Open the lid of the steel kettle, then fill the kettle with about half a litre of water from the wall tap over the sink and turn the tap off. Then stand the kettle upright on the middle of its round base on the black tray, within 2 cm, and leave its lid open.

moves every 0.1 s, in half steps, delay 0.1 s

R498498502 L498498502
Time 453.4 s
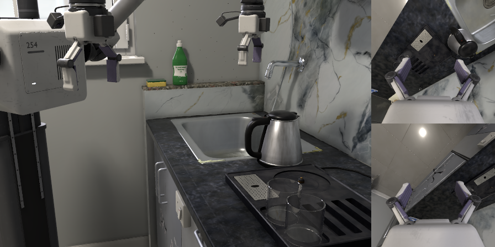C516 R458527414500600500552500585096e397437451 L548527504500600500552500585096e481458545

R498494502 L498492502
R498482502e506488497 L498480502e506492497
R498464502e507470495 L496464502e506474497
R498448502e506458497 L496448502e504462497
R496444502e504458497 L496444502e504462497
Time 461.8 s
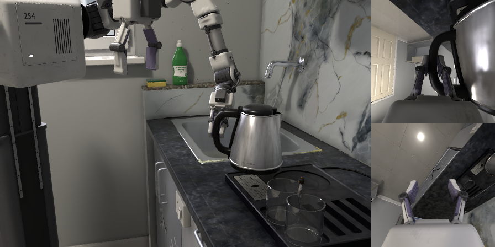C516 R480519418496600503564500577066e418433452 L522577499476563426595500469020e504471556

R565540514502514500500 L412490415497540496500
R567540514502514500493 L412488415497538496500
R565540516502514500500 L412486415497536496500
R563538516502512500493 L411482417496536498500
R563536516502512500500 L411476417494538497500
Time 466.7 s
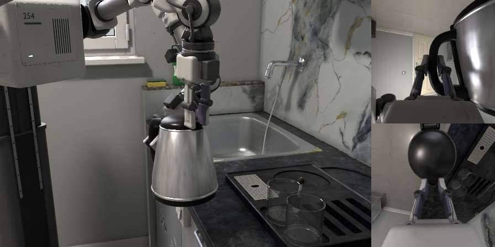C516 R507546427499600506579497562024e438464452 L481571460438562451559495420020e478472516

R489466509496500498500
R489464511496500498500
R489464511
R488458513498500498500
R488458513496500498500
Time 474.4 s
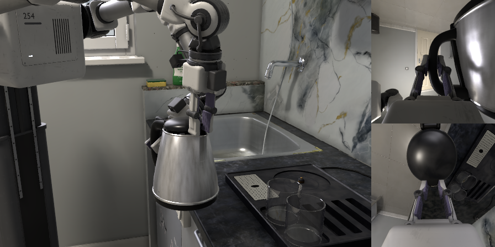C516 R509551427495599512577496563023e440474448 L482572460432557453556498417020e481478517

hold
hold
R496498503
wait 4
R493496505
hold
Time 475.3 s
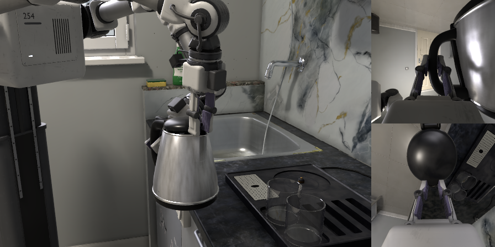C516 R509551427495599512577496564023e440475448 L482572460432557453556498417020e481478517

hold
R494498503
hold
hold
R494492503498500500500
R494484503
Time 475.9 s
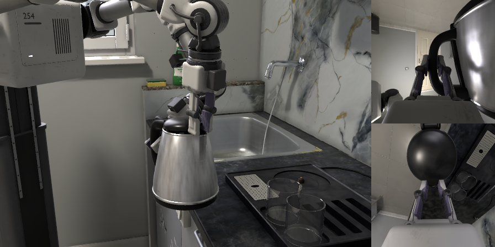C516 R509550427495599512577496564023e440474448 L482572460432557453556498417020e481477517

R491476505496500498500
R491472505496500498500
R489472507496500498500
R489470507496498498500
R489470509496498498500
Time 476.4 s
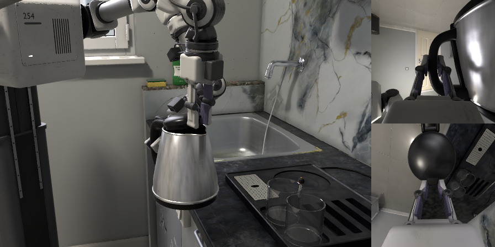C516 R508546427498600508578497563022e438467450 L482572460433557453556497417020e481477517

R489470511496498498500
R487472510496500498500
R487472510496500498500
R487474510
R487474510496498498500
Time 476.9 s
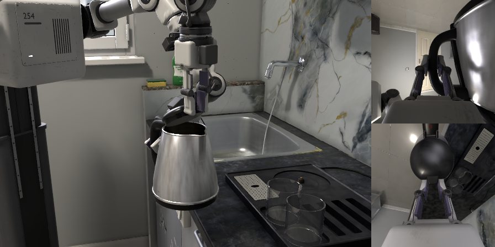C516 R507540429501600505578497563022e436458454 L482572460433557453555498417020e481477517

R489474511
R489474511496498498500
R489474509498500500490
R491472507
R494478503500500500500
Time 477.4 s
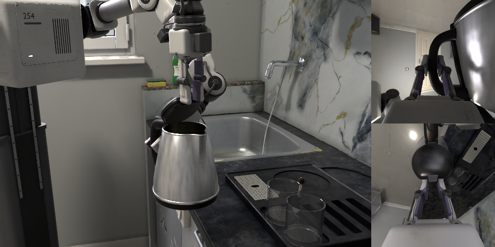C516 R504534431503600502577497563021e434451458 L482571460433557453555498417020e481477517

hold
hold
R498500502
hold
hold
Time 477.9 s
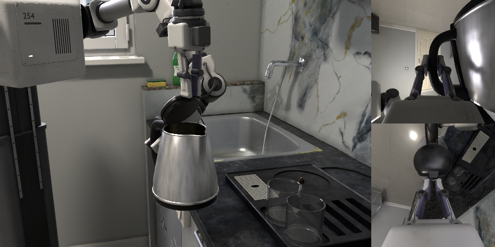C516 R504532431503600502577497563011e433450459 L482572460432557453556498417020e481478517

R498498500498500498503 L502498496
R498498498 L510500487
R500498496496500498500 L519504476
R505498493494500497500 L526506467
R507500491495500495500 L531508463
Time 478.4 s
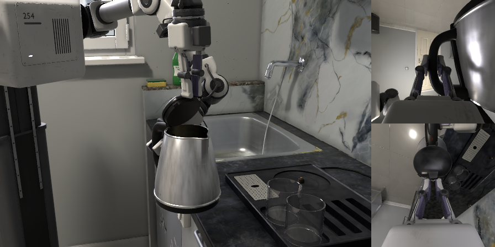C516 R505532431504600501577497563011e433450459 L484573457432557454556498417020e482481517

R507498489495500495500 L531508461
R505500491493500495500 L531506461
R503500490493500495500 L529506461
R503502494495500495500 L524506469
R502502496 L517504478
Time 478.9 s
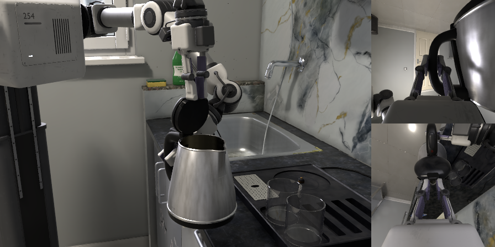C516 R507533428507600495577497564014e433451459 L492576447432557454555499417020e484496517

R500502500498500498500 L507498489
hold
hold
hold
hold
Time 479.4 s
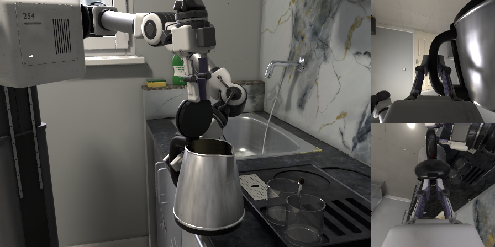C516 R508533427509599494577497564014e433451458 L494577444433557453556498417020e484502517

R496498502
R496498502500500500528
R496496502
R498492500
R503476490
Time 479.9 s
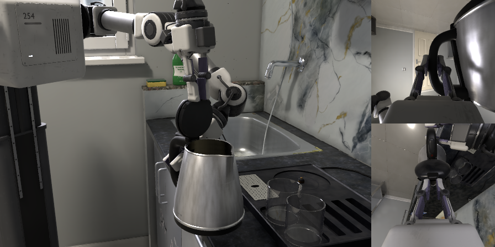C516 R508533427509599494577497563014e433451458 L494577444433557453556498417020e484502517

R506460483 L498494502
R503456476 L500486496492494499500
R493462475500500500514 L503474488490488499500
R478462465 L510456481486478500500
R463460455500500500505 L517444480484472500500
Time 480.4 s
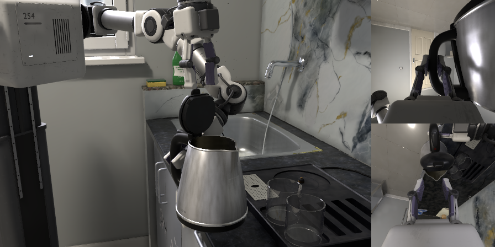C516 R509525421509599494577497563044e432451455 L495574442435555447561496421020e484500517

R444470449 L524442487484466500500
R428482449498500500505 L531448496486462498500
R421492452 L535456508490462497500
R421494454500500500504 L538462519492462497500
R423494452 L543470529497462496500
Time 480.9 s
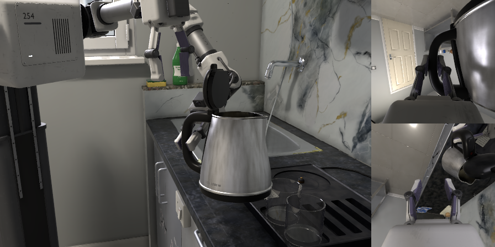C516 R494520408509599494577497564057e423440448 L503563440456548424583490445020e484482518

R427494455 L544478538498462496500
R442496465498500502500 L545484544498462496500
R460496479 L546488550498462498500
R479496491 L550494554500462498500
R492496501500500502503 L552498557500462498500
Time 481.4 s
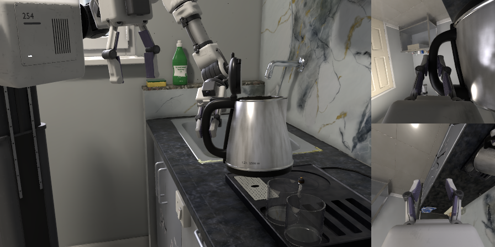C516 R479519398509599494577497564058e412433441 L515559449485548413597489477020e485469523

R498498504500500500503 L553504559500462498500
R500498504500500500503 L553506559500462498500
L557512559500462500500
R496498502 L557516559500462500500
L561520562500462498500
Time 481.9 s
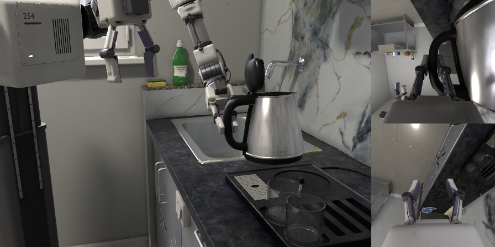C516 R479519398509599494577497564061e412433440 L529562464514548414599492511020e489465530

L563522562500460498500
L565526564498460498500
L564528568498460498500
L564530570500460498500
L564532572500460498500
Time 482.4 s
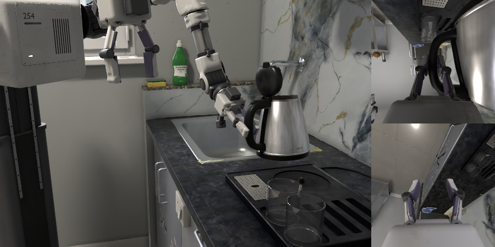C516 R479519398509599494577497564061e412433440 L546569480542548423589494545020e495469538

L561534576500462496500
L561538580502460496500
L561538582502460496500
L556538583504462497500
L543542574504468497500
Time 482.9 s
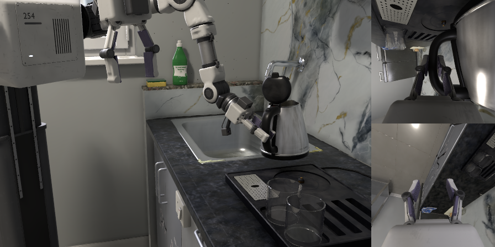C516 R479519398509599494577497564061e412433440 L562579500565549442569494572020e501477545

L533544560504474497500
L516548534502484496500
L506546515
L498538502496498500500
L496526500494500503500
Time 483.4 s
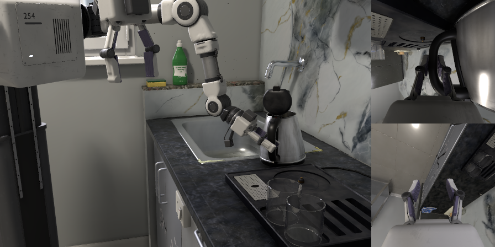C516 R479519399509599494577497564061e412433440 L568592510573549452557494582020e504489548

L494512499494500503500
hold
hold
hold
hold
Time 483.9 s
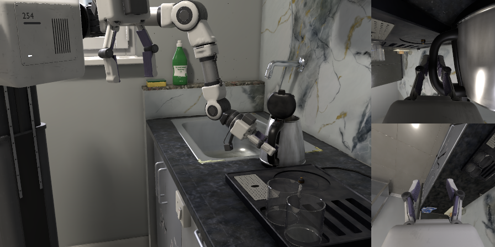C516 R479519398509599494577497564061e412433440 L568593510573548452557496582019e505493548

hold
R502498500
R504500498
hold
hold
hold
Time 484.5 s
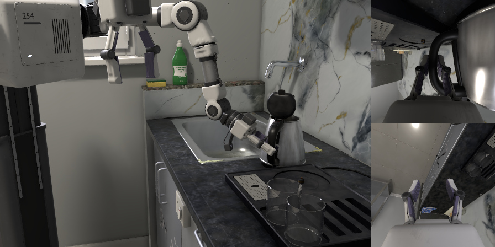C516 R480519398509599494577497564061e413434440 L568593510573548452556496582019e505493548

L498510500499500506527
R498498502
hold
L496496502500502500500
L494492503
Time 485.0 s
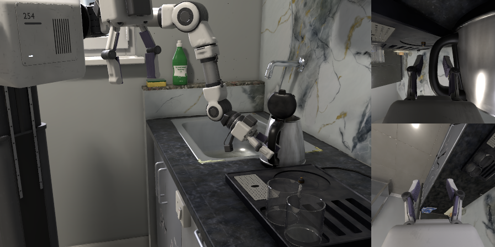C516 R480519398509599494577497564061e412434440 L568595510572550452557498582046e505493548

L485488508
L472482517
L450472530500498500500
L438464547498492500503
L441458569500484500500
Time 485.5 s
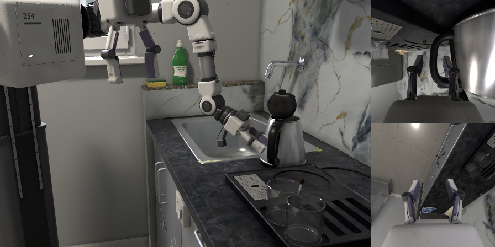C516 R480519398509599494577497564061e412434440 L561591514572550452556497583046e505488549

L455458589500478498503
L482458603503474494500
L505458609503470492503
L523458610501470490500
L529460608501470490500
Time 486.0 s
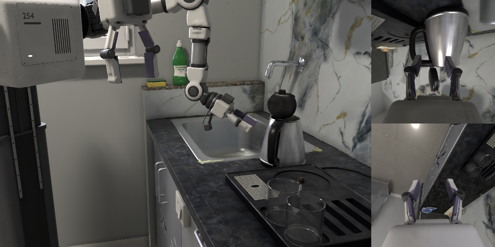C516 R480519398509599494577497564061e412434440 L556580538582548469538495592054e507477561

L533460609501470490500
L535460609503470490505
L535462609501470490500
L535462607501472490500
L535464609501470492500
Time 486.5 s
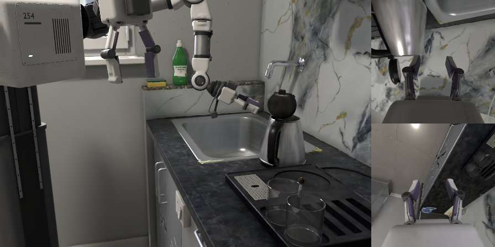C516 R480519398509599494577497564061e412434440 L565571564591541490514492599059e509472584

L533466609501472492505
L531466611501470490500
L529466608501472490500
L527464610501472490500
L523466612499472492505
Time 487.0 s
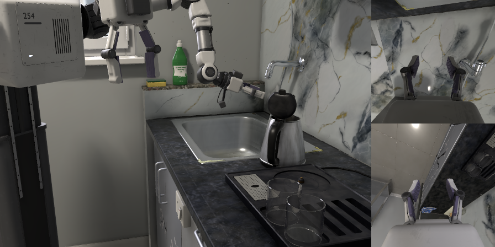C516 R480519398509599494577497564061e412434440 L574563592593535512490492599064e506471607

R496498500 L521466611499470492500
L519464609499470490500
L519458609501472490500
L516458601501474490503
L511464578501478492500
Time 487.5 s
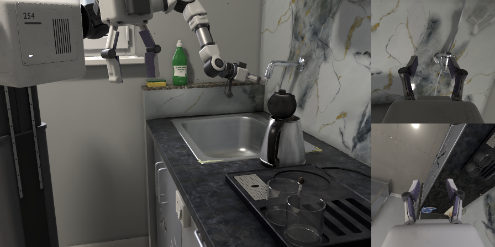C516 R480519398509599494577497564061e412434440 L580555619590528534466494594071e498473627

L504474551501484494500
L501484524
hold
hold
hold
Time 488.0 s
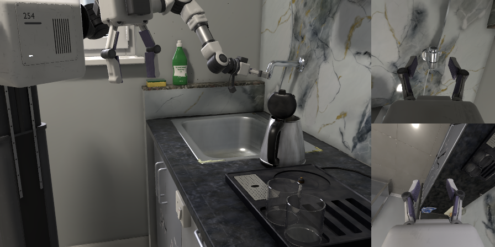C516 R480519398509599494577497564061e413434440 L581551629587526542458495591072e495474634

L496496500
hold
hold
L496494498
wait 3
L502496504500502500500
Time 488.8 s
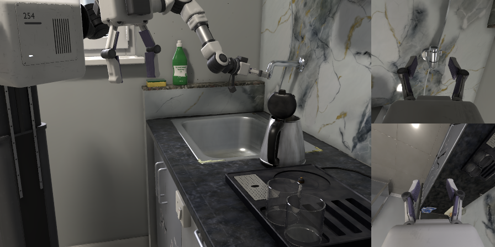C516 R480519398509599494577497564061e413434440 L581551628587525542458495590072e495474634

L507500507498506500500
L518504514496510498500
L528508521496514498500
L533508524496518498500
L534508522496518500494
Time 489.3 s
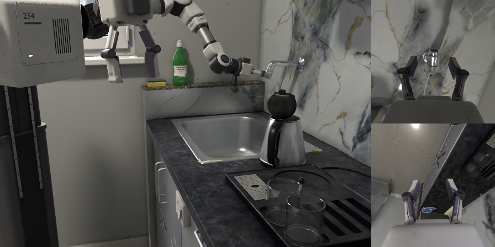C516 R480519398509599494577497564061e413434440 L587552631590525535465497594072e494476636

L524504515
L515500508498506500500
L506498503
hold
L496496500
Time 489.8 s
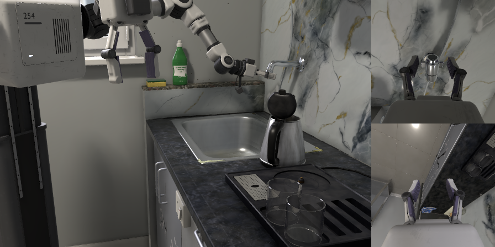C516 R480519398509599494577497564061e412434440 L592554634593526527472499596066e494479637

L496496500500500500468
hold
hold
hold
hold
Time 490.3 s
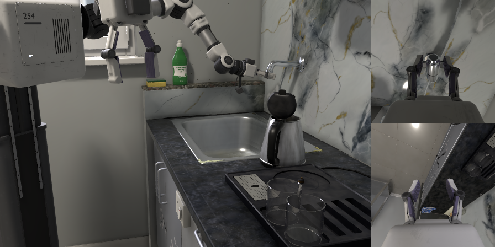C516 R480519398509599494577497564061e412434440 L592554634593526527472499596047e494479637

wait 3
L496496503498506498500
L496496503496514498500
L498496504494524497500
L498494504492530497500
L498494504490534497500
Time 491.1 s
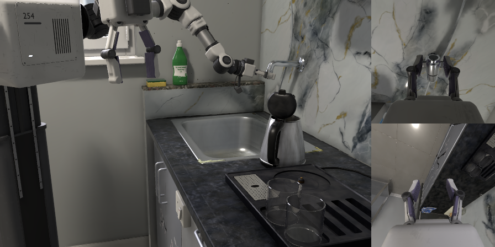C516 R480519398509599494577497564061e413434440 L592554634595526518481501598047e491481642

L495494505490534497500
L495494505490532497500
L495494505490532497500
L497494506490532497500
L497494508491532495500
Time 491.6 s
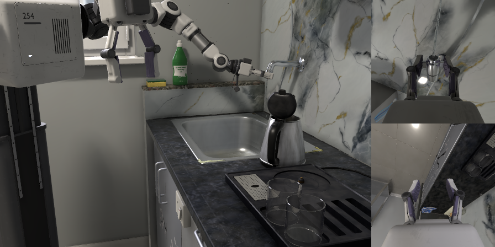C516 R480519398509599494577497564061e413434440 L592554634596524487511509599047e481489653

L497494510491532495500
L499494510490532497500
L499494510492532497500
R494496503 L499494510492532497500
R496496503 L499494512492526497500
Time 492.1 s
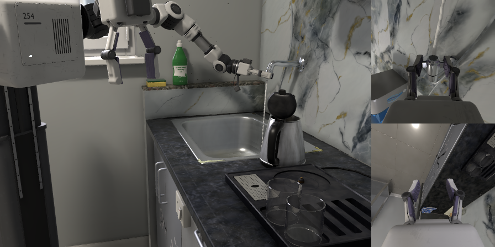C516 R480519398509599494577497564061e413434440 L592554633588520458540516590047e485490649

L497494512494518499500
L497494512496510500500
L497494512
L499494510
hold
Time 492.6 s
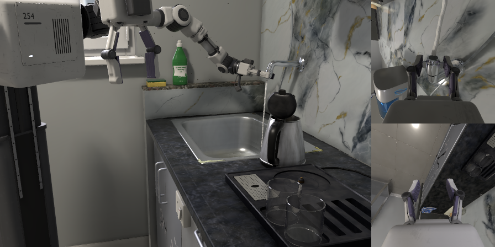C516 R480519398509599494577497564061e412434440 L592554633581517444554519582047e492493642

hold
L497494512
hold
hold
hold
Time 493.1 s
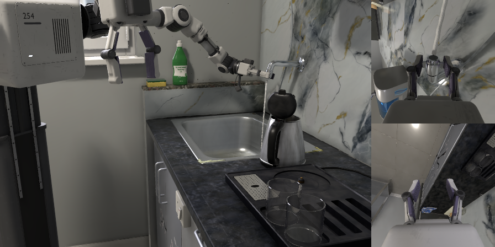C516 R480519398509599494577497564061e412434440 L592554633581517443554519582047e492493642

hold
hold
hold
L497494510500498500525
hold
